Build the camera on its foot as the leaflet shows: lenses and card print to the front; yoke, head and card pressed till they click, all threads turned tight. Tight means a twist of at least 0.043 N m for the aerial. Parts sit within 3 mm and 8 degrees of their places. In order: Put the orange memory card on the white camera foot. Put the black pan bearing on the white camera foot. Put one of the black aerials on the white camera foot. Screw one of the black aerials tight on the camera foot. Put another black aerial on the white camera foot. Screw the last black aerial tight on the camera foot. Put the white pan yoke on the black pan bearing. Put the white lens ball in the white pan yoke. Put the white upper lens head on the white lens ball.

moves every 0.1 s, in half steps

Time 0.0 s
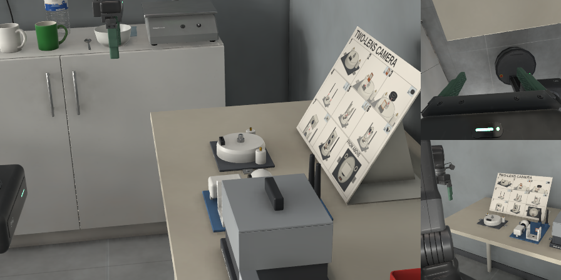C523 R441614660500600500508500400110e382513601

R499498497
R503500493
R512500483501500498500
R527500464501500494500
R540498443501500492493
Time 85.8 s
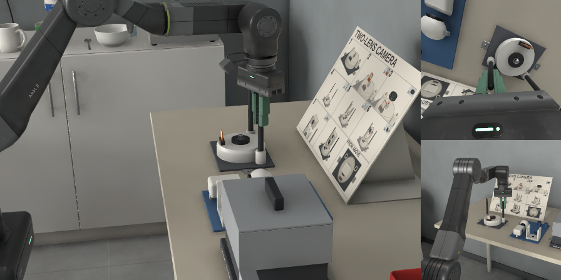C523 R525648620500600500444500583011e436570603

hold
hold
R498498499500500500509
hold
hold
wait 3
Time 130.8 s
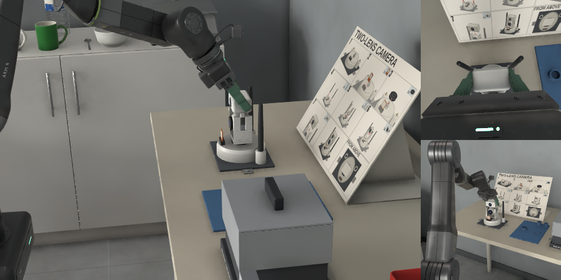C523 R517641634556582507513500401069e407551602

R501512498
R501514498
R503516499
R503522499
R504524500
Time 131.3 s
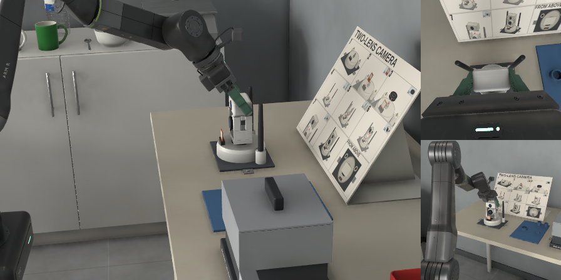C523 R517642634556582507513500401069e409551602

R504526500
hold
hold
R504522500
R503516499
R500510500
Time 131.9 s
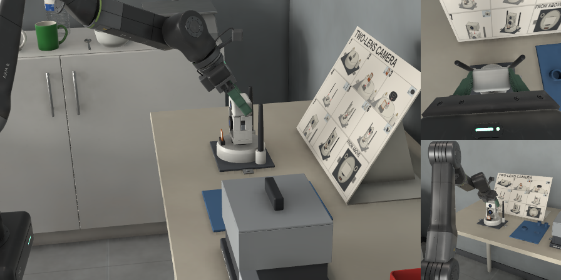C523 R517643634556582507513500401069e409552602

R498502499
R496498498
R496496498
R496494498
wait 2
R496494498500500500515
hold
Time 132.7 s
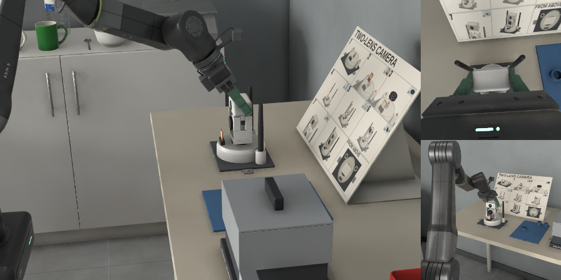C523 R517643634556582507513500401069e408551602

hold
hold
R496496498
hold
hold
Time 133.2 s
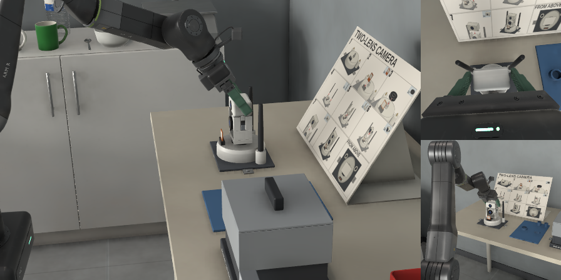C523 R517642634556582507513500401084e408551602

hold
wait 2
R492490499
R486480498
R474464495
R462450492500500500510
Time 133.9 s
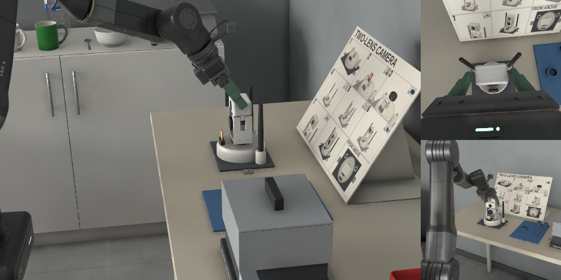C523 R513637634556582507513500401084e404549600

R447440492
R436436492500500500521
R430434489
R430438489500500500505
R445452491
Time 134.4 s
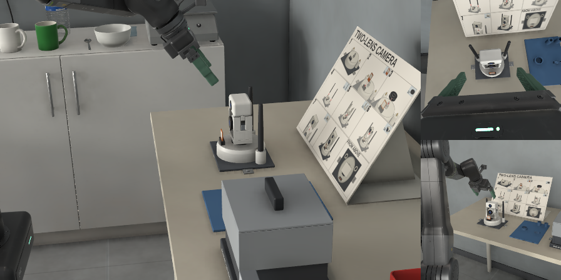C523 R498622632557582507513500401110e386542591

R466470494
R485488495
hold
hold
hold
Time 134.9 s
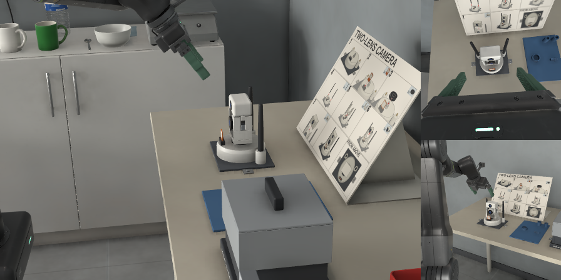C523 R493618631556582507513500401110e382541588

hold
hold
hold
hold
hold
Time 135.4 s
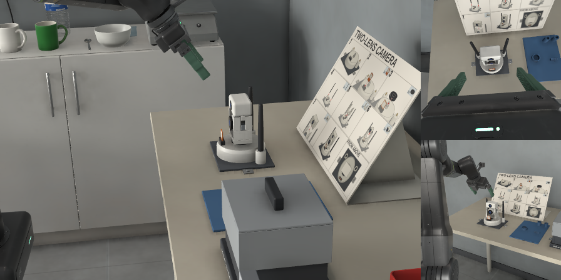C523 R493618631556582507513500401110e382541588

done
